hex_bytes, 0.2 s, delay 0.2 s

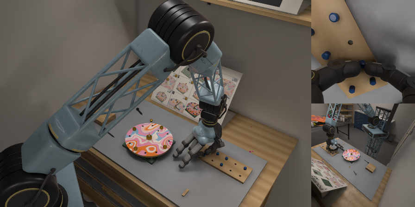R 225 887 842, 0 100 0, -93 0 -36, 4, tips 0 -16 158, 30 118 162, 0 12 160, -30 118 162. Camera 1778, 1 59 80, 100 -2 0

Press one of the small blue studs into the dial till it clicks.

7DE84A6ED800800800FEF8008008008007C38208008008008007C1822
